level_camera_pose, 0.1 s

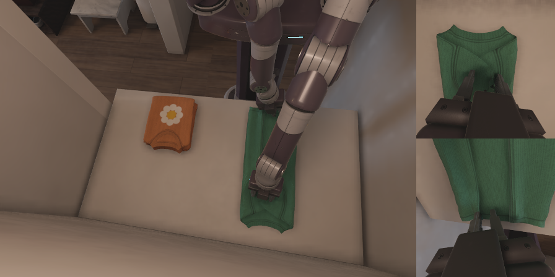R 179 886 417, 38 93 -6, -92 38 13, 22. L 99 879 114, -1 98 -20, -95 5 29, 48. Base. Camera 916, -9 94 34, 100 9 0
R545722354538593494408538513022 L525720278499598480405505529048 B500500500

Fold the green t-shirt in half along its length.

R543722354529596496405529514022 L525720279496599483405501531048
